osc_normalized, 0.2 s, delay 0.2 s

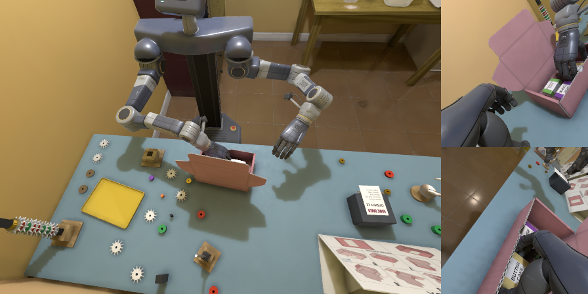R 468 125 784, -1 -7 -100, 17 98 -7, 60, tips 15 8 124, 21 83 126, 4 83 125, -13 84 122, -28 80 109. L 478 390 913, 25 -20 -95, -75 59 -31, 62, tips 15 -8 124, 21 -85 126, 4 -85 125, -13 -85 122, -28 -88 109. Base. Camera 885 207 1641, -49 -8 -87, -6 100 -6

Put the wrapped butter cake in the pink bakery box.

[0.000, 0.000, 0.000, 0.000, 0.000, 0.000, -0.43, -0.001, -0.020, 0.000, 0.000, 0.024, 0.000, 0.000, 0.023, 0.000, 0.000, 0.021, 0.000, 0.000, 0.006, 0.000, 0.000, 0.000, 0.000, 0.000, 0.000, 0.000, -0.29, 0.000, 0.000, 0.000, 0.000, 0.000, 0.000, 0.000, 0.000, 0.000, 0.000, 0.000, 0.000, 0.000, 0.000, 0.000, 0.000, 0.000, 0.000]
